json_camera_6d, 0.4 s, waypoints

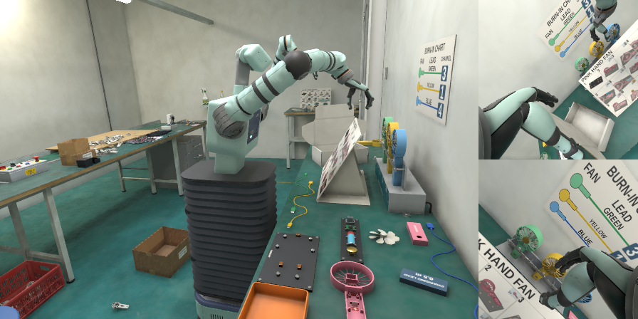R 483 -214 1182, 7 96 27, 95 2 -32, 50, tips 13 9 105, 18 71 106, 3 72 105. L 342 -417 1501, 7 96 27, -95 -2 31, 81, tips 13 10 103, 18 -89 104, 3 -90 105. Base. Camera 485, -7 -96 -27
{"right": {"position": [0.483, -0.214, 1.182], "rotation": [0.312, -0.273, 0.910, 0.948, 0.023, -0.318], "gripper": 0.050, "thumb": [0.013, 0.009, 0.105], "index": [0.018, 0.071, 0.106], "middle": [0.003, 0.072, 0.105]}, "left": {"position": [0.342, -0.417, 1.501], "rotation": [-0.302, 0.275, -0.913, -0.951, -0.018, 0.309], "gripper": 0.081, "thumb": [0.013, 0.010, 0.103], "index": [0.018, -0.089, 0.104], "middle": [0.003, -0.090, 0.105]}, "base": [0.000, 0.000, 0.000]}

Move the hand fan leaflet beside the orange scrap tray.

{"right": {"position": [0.491, -0.204, 1.183], "rotation": [0.311, -0.276, 0.910, 0.948, 0.017, -0.319], "gripper": 0.045, "thumb": [0.012, 0.010, 0.104], "index": [0.018, 0.069, 0.105], "middle": [0.003, 0.068, 0.105]}, "left": {"position": [0.341, -0.417, 1.501], "rotation": [-0.303, 0.275, -0.913, -0.951, -0.019, 0.310], "gripper": 0.081, "thumb": [0.013, 0.010, 0.103], "index": [0.018, -0.089, 0.104], "middle": [0.003, -0.090, 0.105]}, "base": [0.000, 0.000, 0.000]}
